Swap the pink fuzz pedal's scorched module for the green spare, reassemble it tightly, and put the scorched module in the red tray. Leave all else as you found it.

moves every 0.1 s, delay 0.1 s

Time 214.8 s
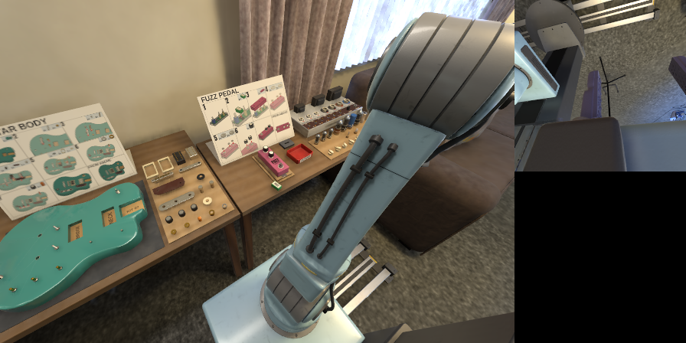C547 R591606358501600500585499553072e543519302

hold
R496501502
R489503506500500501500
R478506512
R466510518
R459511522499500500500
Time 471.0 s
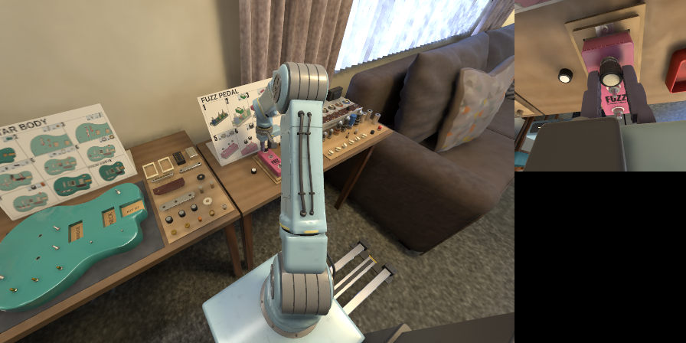C547 R508644420500600500584500554024e522546355

hold
R500504500
R500508500
R500510500
R500512500
hold
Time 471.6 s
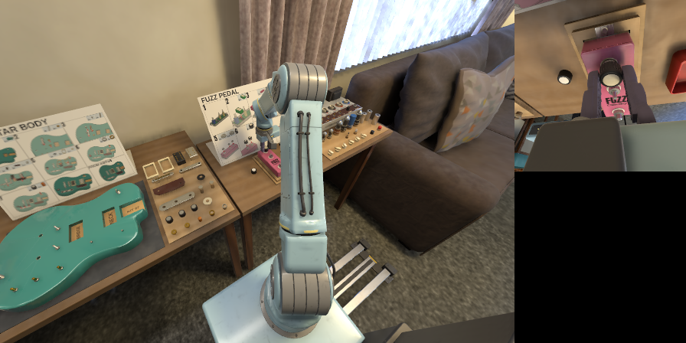C547 R508645421500600501584499554024e522547356

hold
R500507500
R500502500
R500500500
R500498500
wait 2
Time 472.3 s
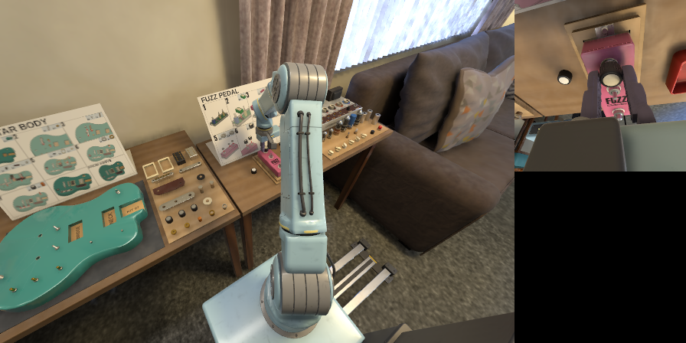C547 R508645420500600500584500554024e522546355

R500500500500500500500
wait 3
R500500500500500500510
R500500500500500500508
hold
hold
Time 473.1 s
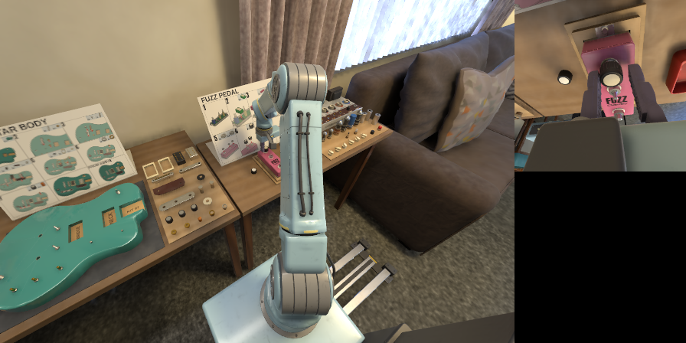C547 R508645420501600500584499554032e522547355

R500497500
R499489499
R498483498
R496482495
R492489488
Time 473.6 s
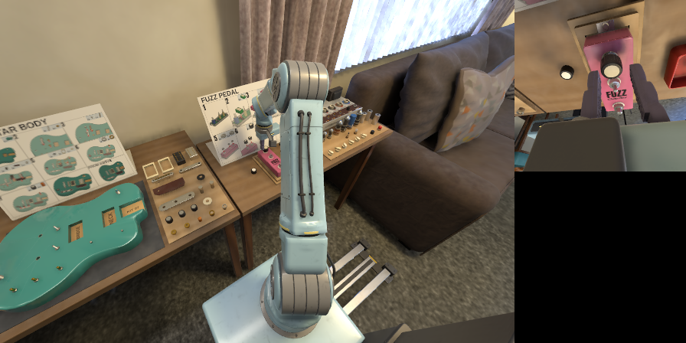C547 R508640420500600500584499554032e521545353

R484502475
R477516466
R475525463
R479526467
R487522478
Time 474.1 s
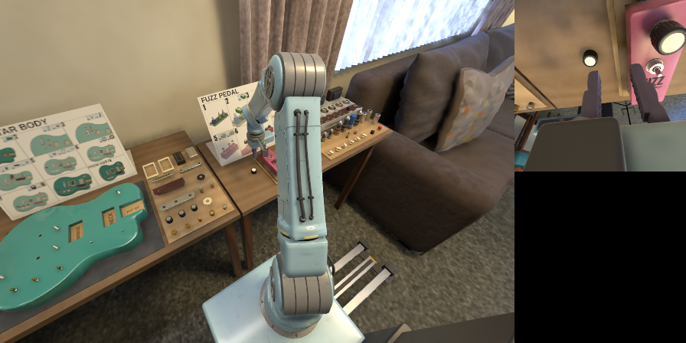C547 R498644406500600501584499554032e517539347

R493515488
R497507496
hold
R500500500
hold
R500501500
R500505501
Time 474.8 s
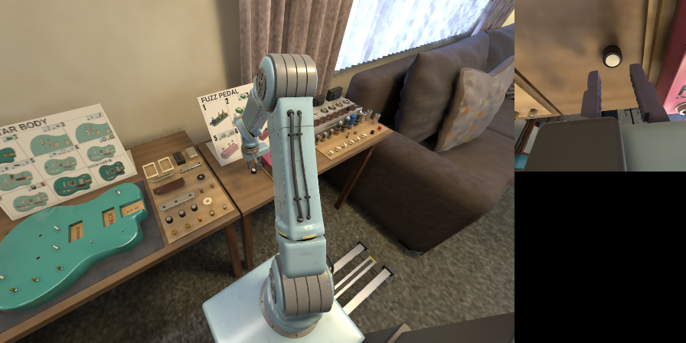C547 R494651400500600500584500554032e513540348

R500510501
R500515501
R500517500
R499513500
R500507500
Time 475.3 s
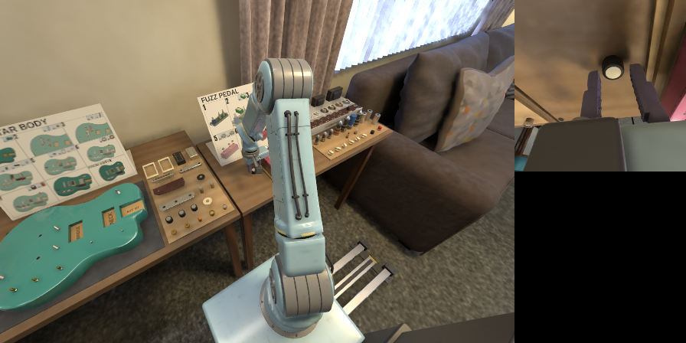C547 R494657400500600500584500554032e513543351

R502503501
R503500501
hold
R500500500
R500500500500500500484
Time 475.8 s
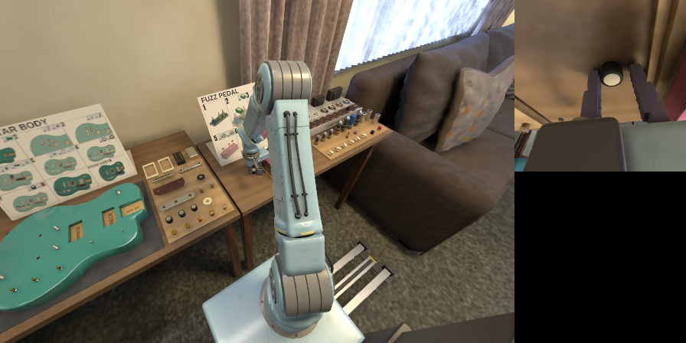C547 R495659400500600500584500554032e513544352

R500500500
hold
hold
hold
hold
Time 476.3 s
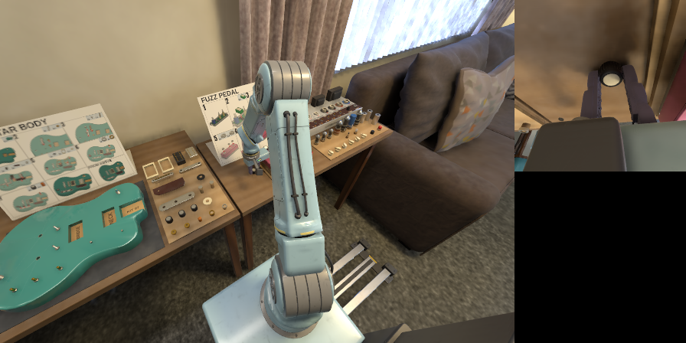C547 R495659400500600500584500554024e513544352

hold
hold
R500495500
R501488501
R504477503
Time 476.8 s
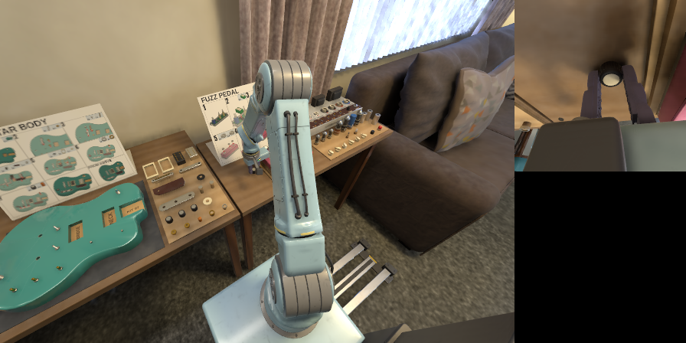C547 R495657400500600500584500554024e513544352

R509470506
R519468511
R528472516
R532481518
R531489519
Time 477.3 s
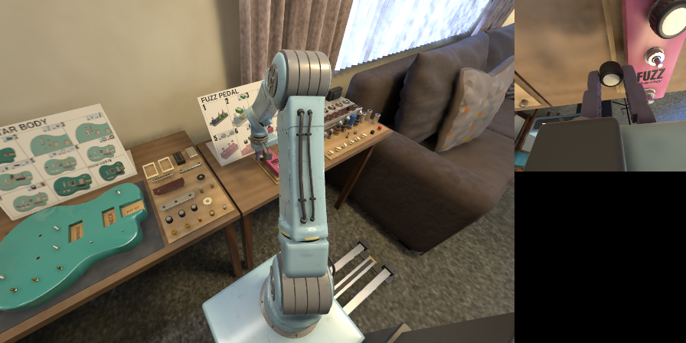C547 R504642406500600500584500554024e519538346

R524496515
R515501509
hold
R502501501
hold
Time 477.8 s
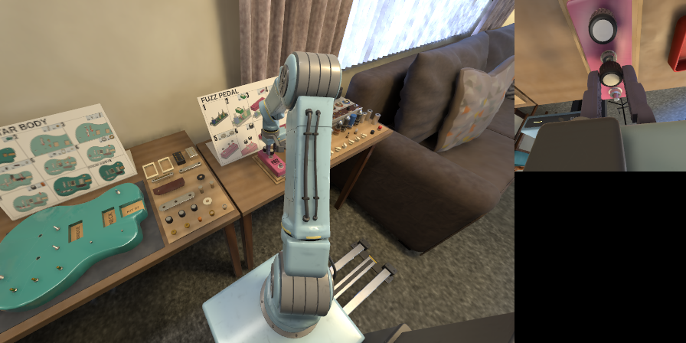C547 R514641411500600500584500554024e524540348

hold
R500502501
R500503501
R500504501
R500505500
R500506500
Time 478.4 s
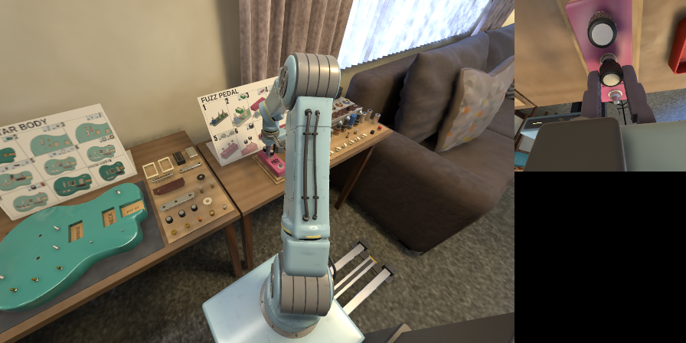C547 R514642412500600500584499554024e524540349

R500507500
R500504500
hold
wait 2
R500504500
R500508500
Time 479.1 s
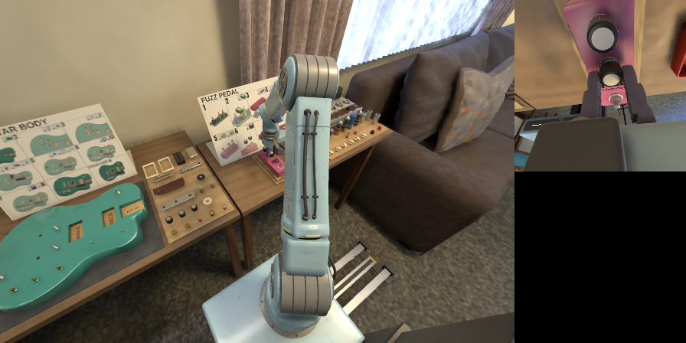C547 R514644412500600500584499554024e524541349

R500510500
R500512500
R500512500
R500511500
R500507500
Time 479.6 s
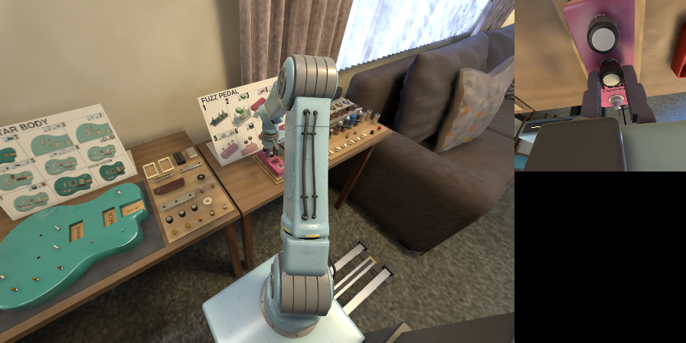C547 R514645412501600502584498553024e524541350

R500502500
R500500500
R500499500
R500498500
hold
hold
R500500500500500500500
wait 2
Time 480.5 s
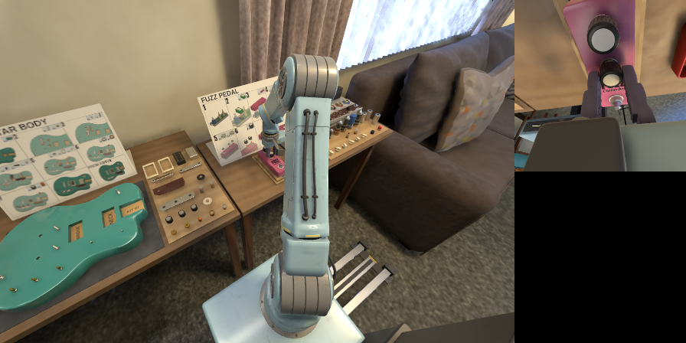C547 R514645411501600501585499553024e524541349

hold
R500500500500500500510
R500500500500500500508
hold
hold
R500498500
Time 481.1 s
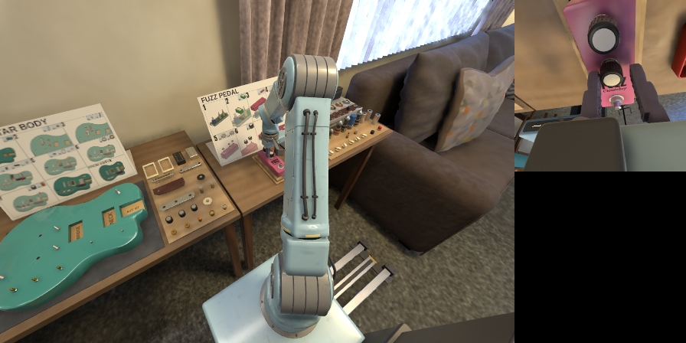C547 R514645411501600501584499554032e524541350

R499492499
R499485499499500501500
R499480497
R502477492500500500500
R504473481
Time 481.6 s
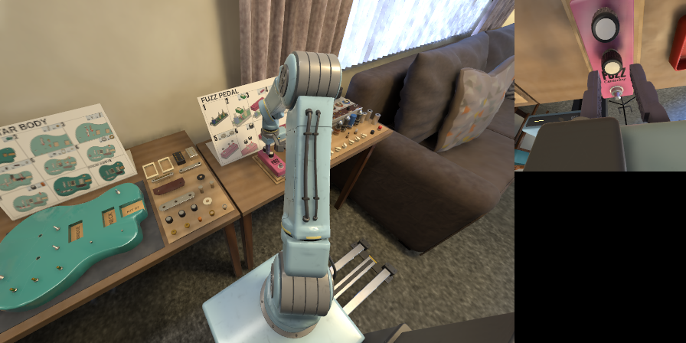C547 R513639411500600500585500553032e524539346

R506471472500500500540
R507473467
R507476469
R505484478
R503491487
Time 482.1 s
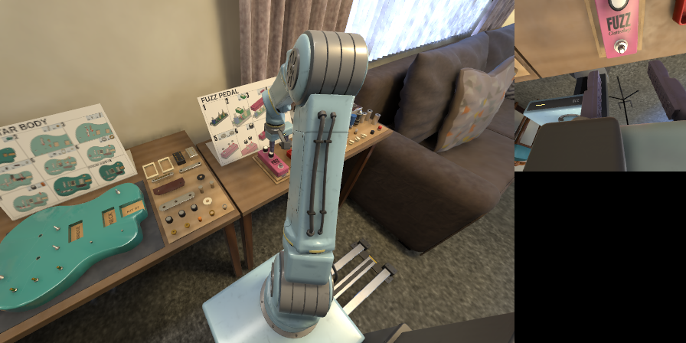C547 R516624397500600501585500553057e525527330

hold
R500499499
hold
hold
hold
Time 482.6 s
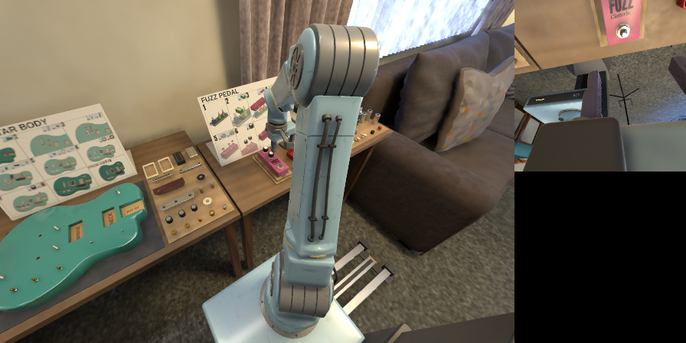C547 R517622393500600500584500554072e525525326

hold
hold
hold
hold
hold
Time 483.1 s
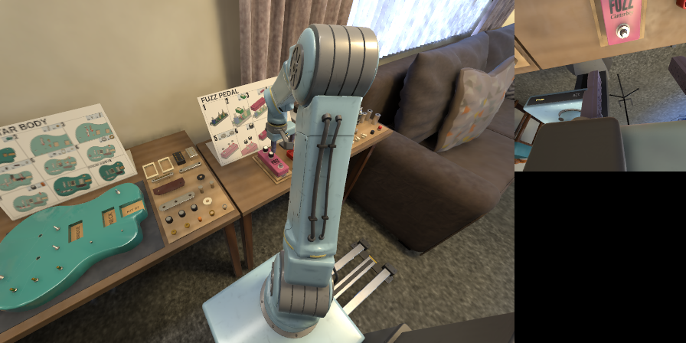C547 R517622393500600500584500554072e525525326

hold
